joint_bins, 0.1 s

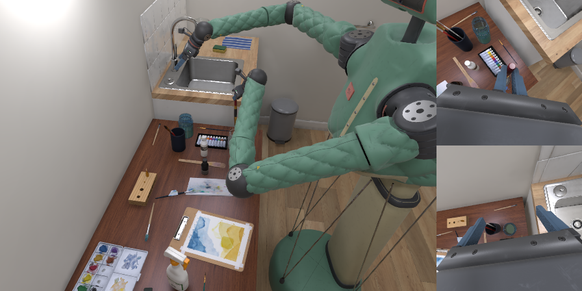R joints 79 78 -83 107 -118 56 41, 809 -580 436, 61 -5 -79, -9 -100 0, 109. L joints 56 -4 -82 107 -149 81 46, 517 -422 332, 35 -51 -78, -83 -56 0, 12. Torso joints 861. Base. Camera 635 842 1130, -2 -75 -66, -100 1 2

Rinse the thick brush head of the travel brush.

128 128 128 128 128 128 128 252 128 128 128 128 128 128 128 0 128 128 128 128
